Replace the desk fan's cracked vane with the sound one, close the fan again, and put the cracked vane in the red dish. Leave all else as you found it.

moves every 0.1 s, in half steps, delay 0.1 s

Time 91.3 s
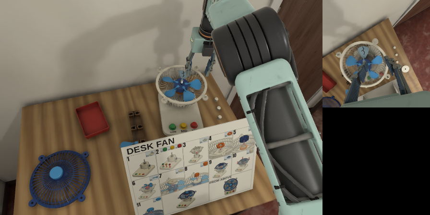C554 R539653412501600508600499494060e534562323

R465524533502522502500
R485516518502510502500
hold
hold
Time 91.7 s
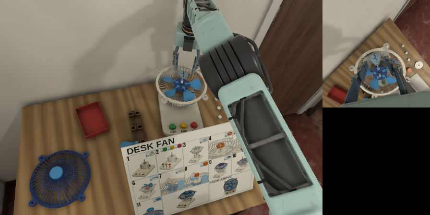C554 R532657418502600508598499479060e535571326

hold
R498516502
R498532502502498500496
R500540502
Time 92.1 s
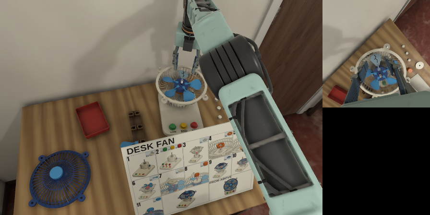C554 R532660419502600509598500480060e535572327

R500538500
R500530500
R500522500
R500510500
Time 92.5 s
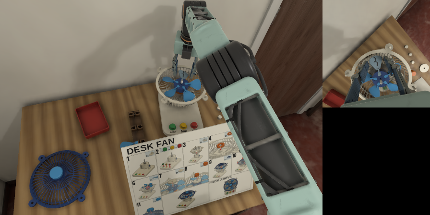C554 R532666419502600509598500480056e535575327

hold
hold
R500500502500500500481
R500500502
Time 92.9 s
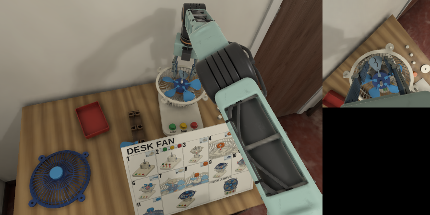C554 R532667419502600509598500480055e535576327

R500500500
hold
hold
hold
R500500500500500502494
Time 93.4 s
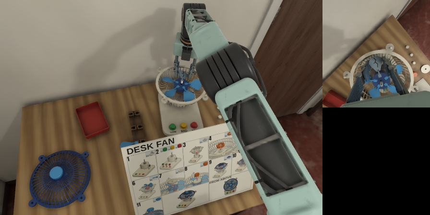C554 R532667419502600509598500480042e535576327

hold
R500500500500500500500
hold
hold
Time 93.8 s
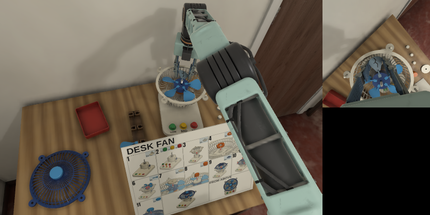C554 R532667419501600509598500480042e535576327

hold
hold
R500482500
R500462500
R498446498
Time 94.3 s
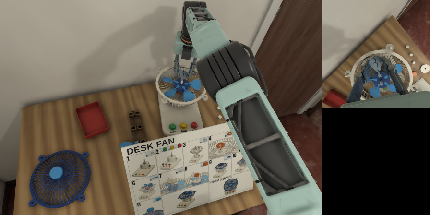C554 R532663419501600509598501480042e535573327

R494440494500496500500
R471446471500480500500
R446462444498462500500
R426482428498450498500e450434446
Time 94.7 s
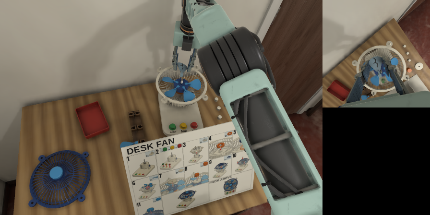C554 R526652412499600510600501496042e530561321

R422500423500444498500e452442446
R419508421500442500500e462448449
R419508419498442500500e471456455
R421514421498442500500e475466459
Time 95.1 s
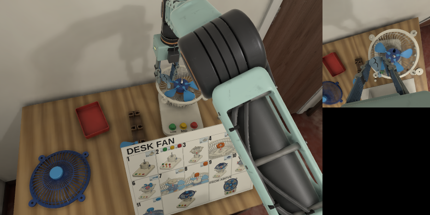C554 R508653395496600509592500539042e521549309

R420520423498444500500
R420528423498444500500
R422534425498446500500
R424542427500448502500
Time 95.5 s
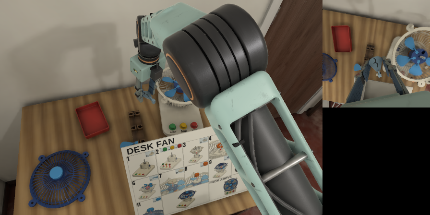C554 R490659378494600506567500574042e517544302

R426546428500448502500
R424546425498446500500
R426546430498448500500
R424546429500448500500
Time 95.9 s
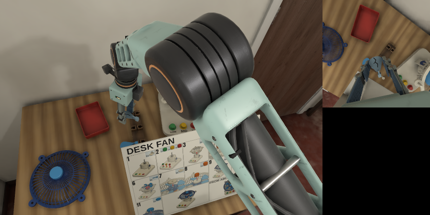C554 R473669362492600503533500594042e512546299

R424546427500448502500e466522485
R424548425500448500500
R428552432500450500500
R446564448500462502500
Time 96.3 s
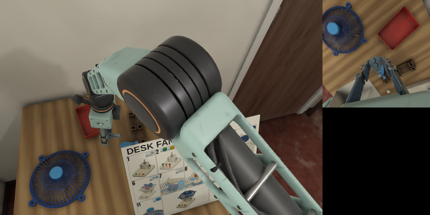C554 R457680346492600499493500600042e504552295

R463572465498474502500
R481566481500486502500
R494550494
R500534500
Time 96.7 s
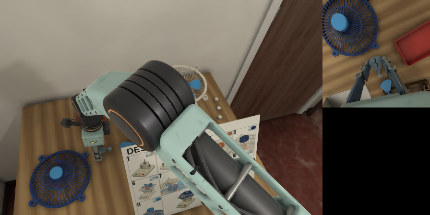C554 R451694341491600498481500598042e500562297

R502524502
hold
R500502500500500500514
hold
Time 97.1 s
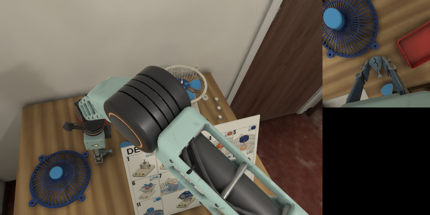C554 R452697342491600498481500598042e499564298

hold
hold
hold
hold
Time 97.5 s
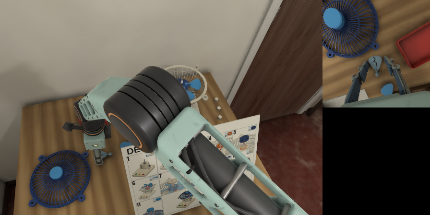C554 R452697341491600498481500598056e499564298

hold
hold
hold
hold
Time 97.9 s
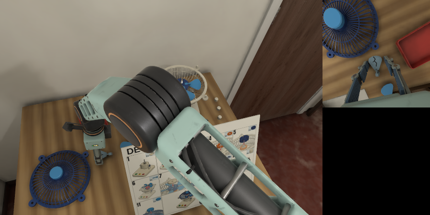C554 R452697341491600498481500598056e499564298

hold
hold
hold
hold
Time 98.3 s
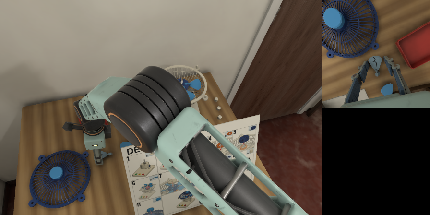C554 R452697342491600498481500598056e499564298

hold
hold
R500482500
R502462500500500500506
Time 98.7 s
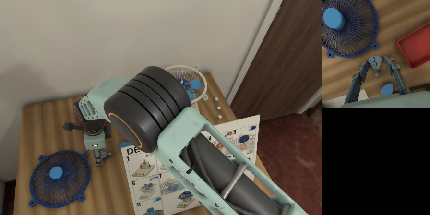C554 R452696342491600498481500598056e500563298

R508438504
R520430507
R547450518498498500500e528454501
R575486526e535472519
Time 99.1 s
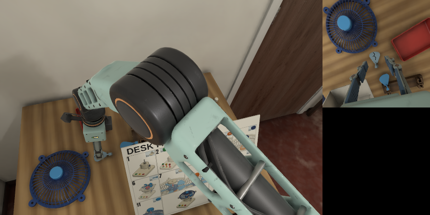C554 R457683343491600498480500598062e504553297

R585506533500496500500
R581514529
R561512520
R542508515498498498500
